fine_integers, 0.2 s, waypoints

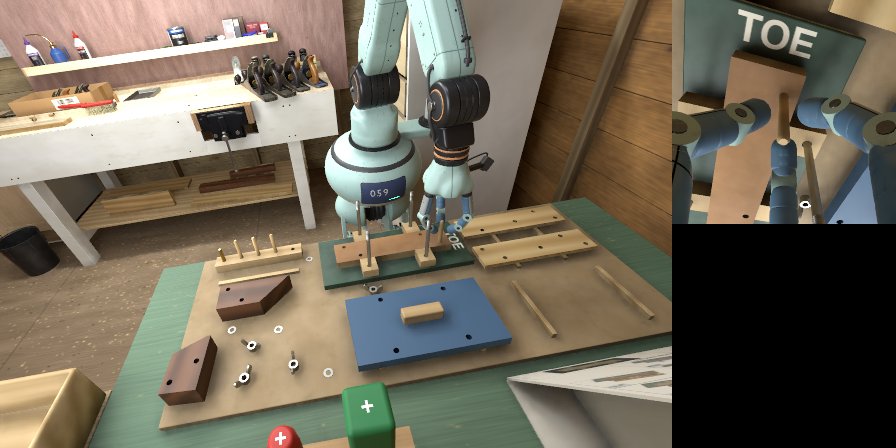R 420 34 93, 0 0 -100, 97 -25 1, 21, tips 0 -18 146, 16 9 146, -16 9 146. Base. Camera 917 -214 522, -79 5 -61, 14 98 -11
42002,3384,9316,24836,19155,37,2132,0,-1826,14598,1631,930,14638,-1645,940,14612,0,0,0

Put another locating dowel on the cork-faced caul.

42007,3385,9317,24834,19156,38,2174,0,-1847,14599,1667,916,14673,-1733,997,14634,0,-17,0
